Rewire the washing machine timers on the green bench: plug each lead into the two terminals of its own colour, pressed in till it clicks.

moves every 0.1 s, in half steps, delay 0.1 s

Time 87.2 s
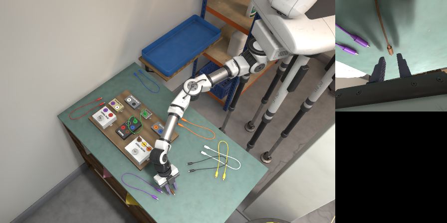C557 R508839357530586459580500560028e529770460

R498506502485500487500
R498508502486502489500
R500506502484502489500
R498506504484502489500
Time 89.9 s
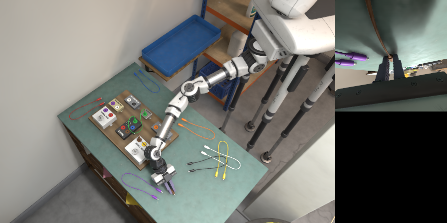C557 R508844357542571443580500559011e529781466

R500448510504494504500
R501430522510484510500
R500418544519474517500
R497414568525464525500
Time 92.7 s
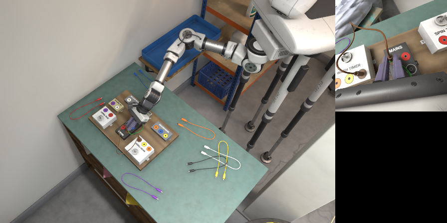C557 R447826436443570458441500581011e525757534

hold
hold
R500502500
R498504502
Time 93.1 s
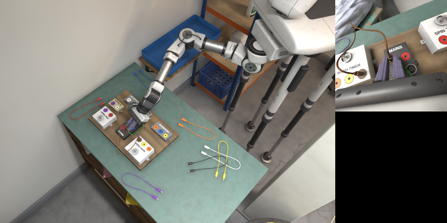C557 R447826436443570458441500581011e525757534

R496508502
R498510502
R500512500
R500512500
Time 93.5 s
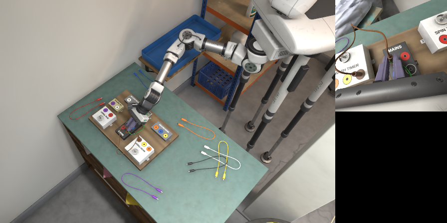C557 R447828436443570458441500581011e525758534

R500512500
R500512500
R500512500
R500516500
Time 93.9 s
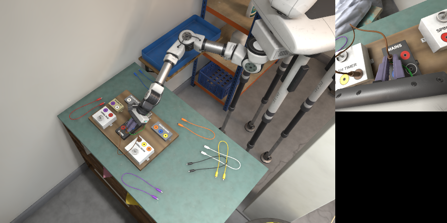C557 R447830436442570458441500581011e525760534

R500518502
R500522502
R500526500
R500528500
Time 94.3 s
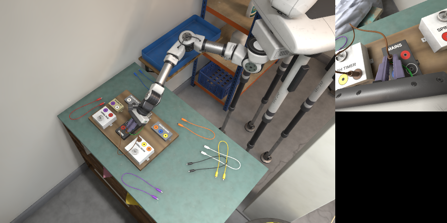C557 R447830436442569457441500581011e525761535

R500530500
R500530502
R500534502
hold
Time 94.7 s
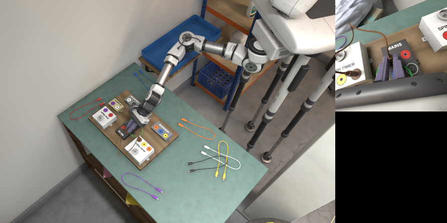C557 R447831436441569457441500581011e525763535

R498506500502500498500
R500506500502500496500
hold
hold
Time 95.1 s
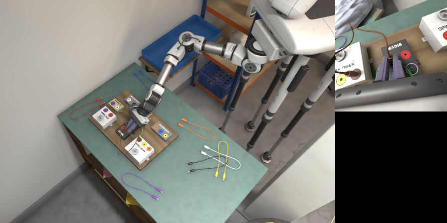C557 R447832436442569457441500580011e525763535

hold
hold
R500502500500500500500
hold
hold
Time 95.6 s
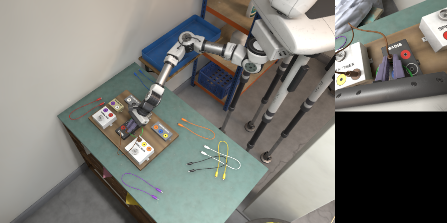C557 R447832436441569457441500580011e525763535

hold
R500500500
hold
hold
hold
R500500500500500500510
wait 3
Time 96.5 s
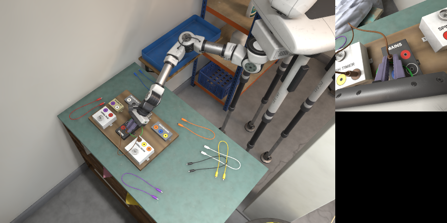C557 R447832436442569457441500580019e525763535

hold
R504498504500500498500
R510492510502500496500
R519474513506500494500
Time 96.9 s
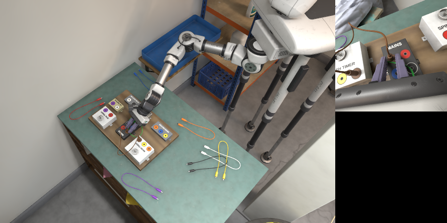C557 R447831437442569457441500580021e526763535

R523454517510500490500
R521426517515502481500
R519406515521502471507
R514398509525500467500
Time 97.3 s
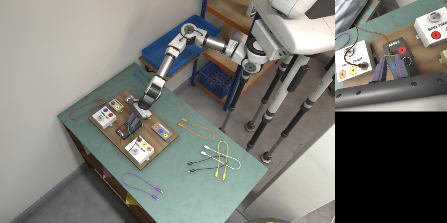C557 R451819440450579464442500581021e526751536

R508402504525498465500
R506422500521498471500
R504446498513498479500
R500470498508500490500
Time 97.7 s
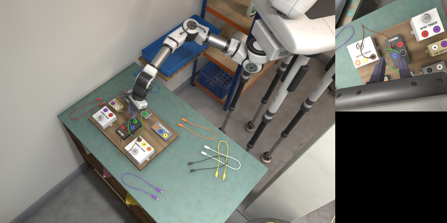C557 R453800441469592477441500580028e526736527

R500490500
hold
hold
hold
hold
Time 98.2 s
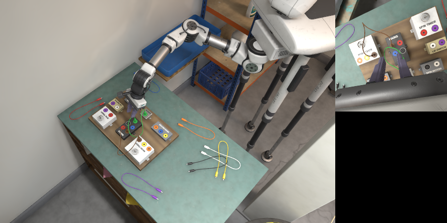C557 R454797441472594479441500581028e525734524

hold
R498502502
hold
R498500500
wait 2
B502500500
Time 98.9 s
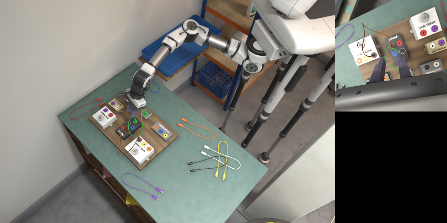C557 R453797441472594479441500581028e525735524

B509498498
B521495496
B534493494
B546491493
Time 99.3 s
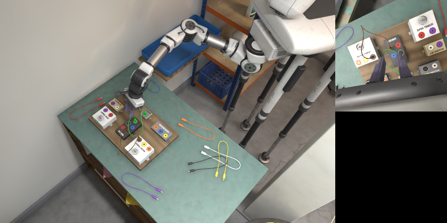C557 R449797442471594480441500581028e521735525

B554489491
B559487490
B560487490
B559487490
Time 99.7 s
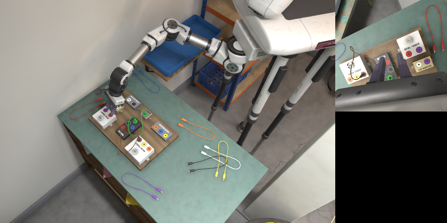C557 R424797446471594480443500582028e499735526

B555488491
B547490492
B537493494
B525495495
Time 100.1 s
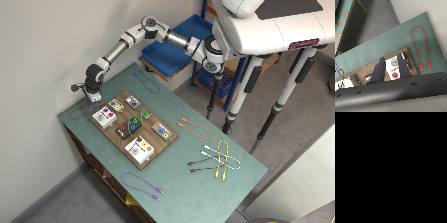C557 R397798450471594481446500584028e474735529

B512497498
hold
hold
hold
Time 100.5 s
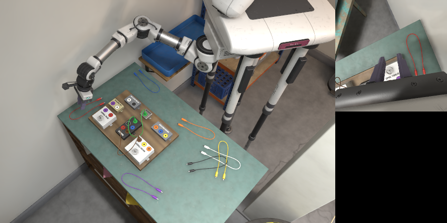C557 R390798452471594481446500584028e467735530

hold
hold
hold
hold
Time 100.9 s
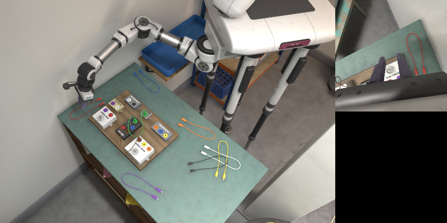C557 R390798452471594481446500584028e468735530

hold
R504504510504500494500
R509510522509500484500
R516518541519500473500
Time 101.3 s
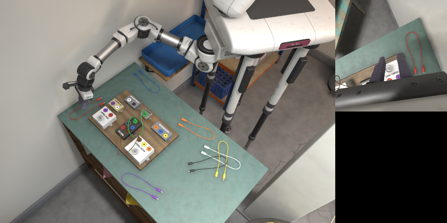C557 R391798453474595483446500584028e467735530

R523526561524500463500
R531534583528500455500
R538542597530500455492
R538550597524500463500
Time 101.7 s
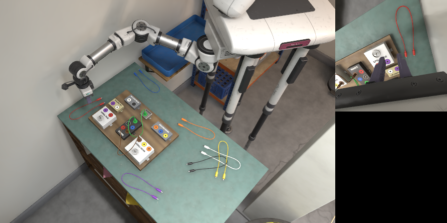C557 R397804468502600501446500584028e465737525

R536562591519500471500
R527578573513500481500
R518592549508500490500
R509596524
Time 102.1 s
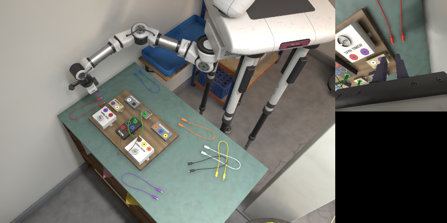C557 R403819486521597513446500584020e464744527

R502590510
R500568502
R500544500
R500520498
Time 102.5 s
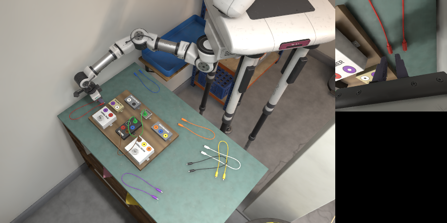C557 R404835488522597514446500584020e464753528

hold
hold
hold
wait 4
R500500500502500496500
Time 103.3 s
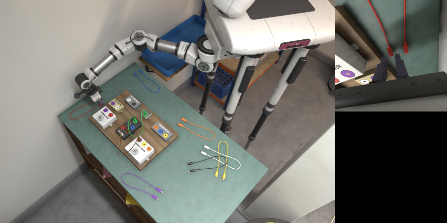C557 R404838488522597514446500584020e463755528

R500504500506500492500
R500510498507500488500
R498510498507500486500
R498508500507502486500
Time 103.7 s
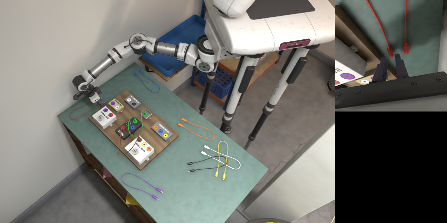C557 R404839488528594518446500584020e462757523

R498508500509502488500
R498510500509502488500
R498510498509500488500
R498508498507500488500
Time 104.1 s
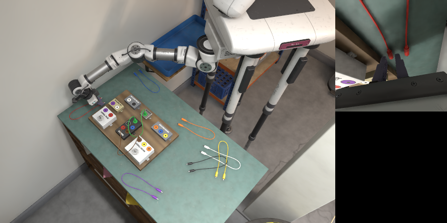C557 R404840488537590523448500585020e460762513

R502510498506500490500
R502510500
R500512500
R498510502
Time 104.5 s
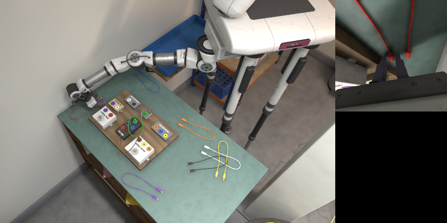C557 R404843487543586526447500585020e460767504

R500512500
R500512498
R500500500
hold
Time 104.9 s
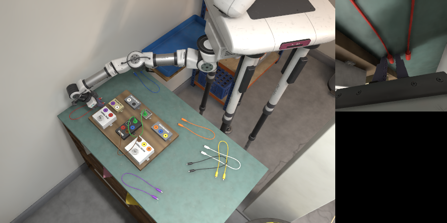C557 R404844487543586527448500585020e460768503

R500500500
hold
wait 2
R500500498
R500502498500500500480
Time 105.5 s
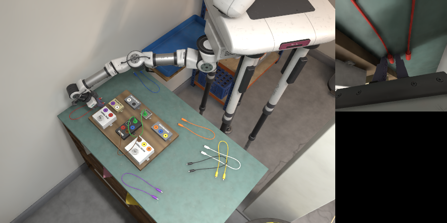C557 R404844487543586526447500585020e460768503

hold
hold
hold
hold
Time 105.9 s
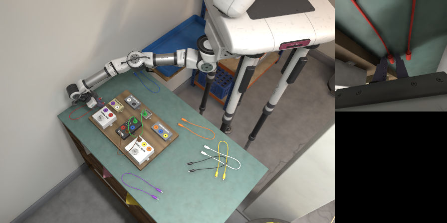C557 R404844487543586526448500585016e460768503

hold
R500500498
R500490498
R500474500498502504500
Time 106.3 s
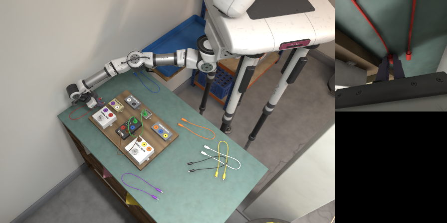C557 R404844487543586526447500585011e460768503

R500448502492502510500
R500426502487502519500
R500408500481504531500
R502400498476506543500
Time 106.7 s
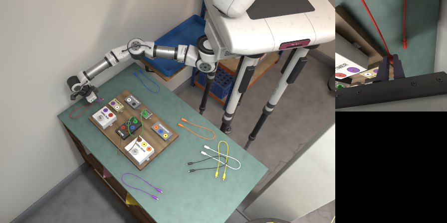C557 R403834487536591522448500586011e460758515

R506410494472512549500
R509428488472520553500
R513450479474526553500
R517468473476532553500
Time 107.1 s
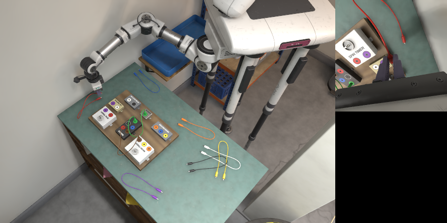C557 R404815486502600502456499590011e471739541

R523480469480534553500e550468558
R525484465484536555500e536490543
R524484463488538555500e515516525
R526482459492538554500e494518502
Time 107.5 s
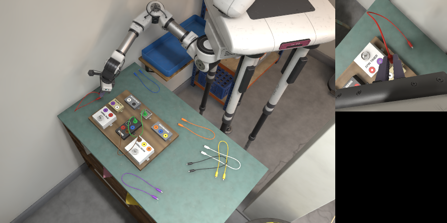C557 R410809478456590494484499599011e482732554

R530478455496538556500e471510467
R534476449500536556500
R534486449504532548500
R532502451504526538500
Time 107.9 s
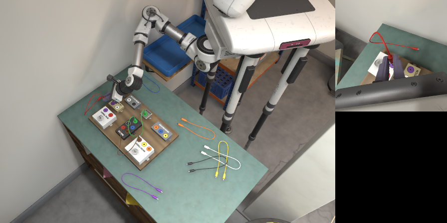C557 R417804468424565509511500599011e477735549

R528530459503518526500e450524406
R521556471503512516500e461532422
R509568486e474542451
R504570496500502502500
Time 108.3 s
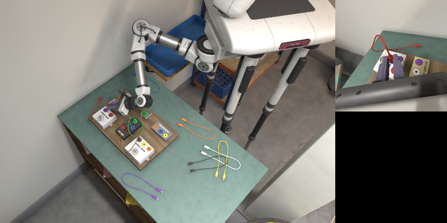C557 R422813460416550520523500597011e466740530

R502552502
R500530502
R500514500
hold
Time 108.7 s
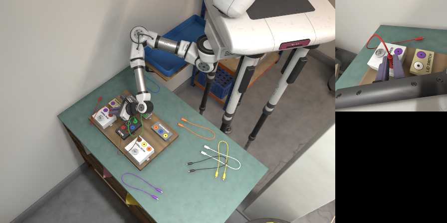C557 R422822460416550520523500597011e464748526

hold
hold
hold
R496500500
R492504498
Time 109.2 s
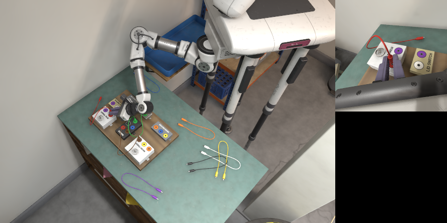C557 R422822460416550520523500597011e463748526

R494508498
R498510498
R500512500
R500512500
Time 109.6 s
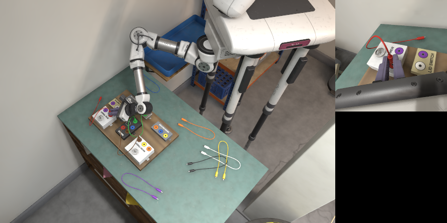C557 R421824460416550520523500597011e463749526

R500512500
R500514500
R500516500
R500520500
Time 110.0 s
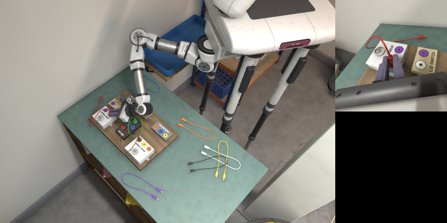C557 R421825460415549520523500597011e463751525

R500522500
R500526500
R498530500
R498532500
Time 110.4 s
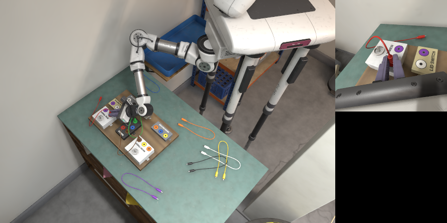C557 R421826460415548521524500597011e463752525

R500530500
R498504500500500498500
R498504500500500494500
hold
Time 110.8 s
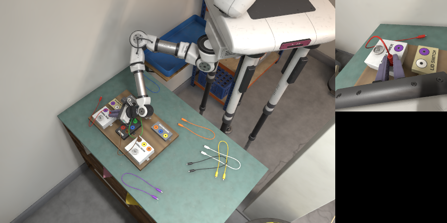C557 R421827460414547521524500597011e462753524

hold
hold
hold
hold
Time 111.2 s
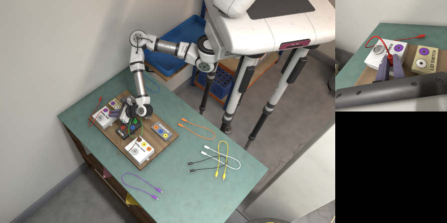C557 R421827460415548521524500597011e463753525

hold
hold
R500500500500500500500
hold
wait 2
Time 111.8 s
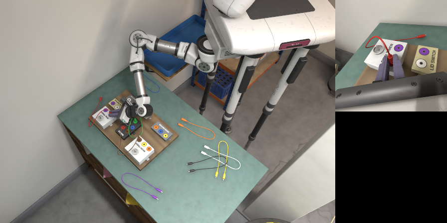C557 R421827460415549521524500597011e463753525

R500500500500500500510
hold
hold
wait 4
R508498498500500498500
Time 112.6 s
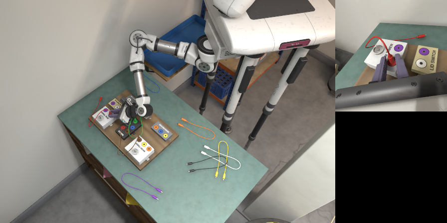C557 R421827460415549521524500597021e463753525

R518492497498498496500
R528476495498498490500
R534458493495500484500
R532438493493500470500
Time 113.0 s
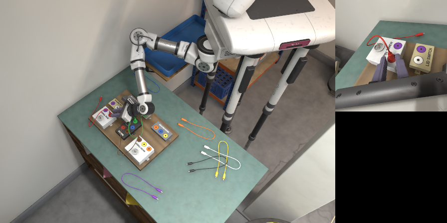C557 R425825459417552520523500597021e463751526

R526422495490500456500
R522416505490494446500
R519420515490486440507
R521434529492474444500
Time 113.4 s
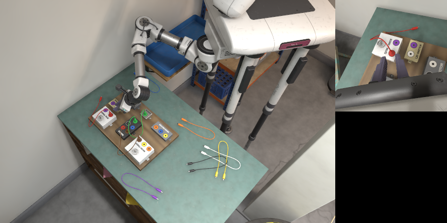C557 R432807459440579513520499598021e469741537

R526454545494460452500
R523478563500448460500
R515494575503438466500
R497500578507434470500
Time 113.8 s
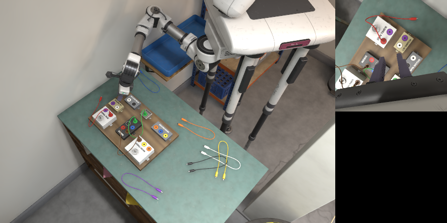C557 R437799470469595497488499599028e480739555

R475502575511432472500
R455502566515432473500e496522502
R436502559517432475500
R422502549519432479500
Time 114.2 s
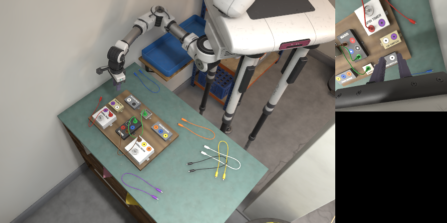C557 R432799484490599494447500585028e486744563

R416502542523432481500
R411508532525434485500
R411518526526436489500
R423542519524446493500
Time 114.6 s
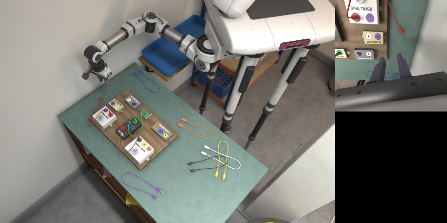C557 R412800494506599511410501543028e476744551

R440566512520458497500
R462594508514472499500
R478614503508484502500
R490614500504492502500
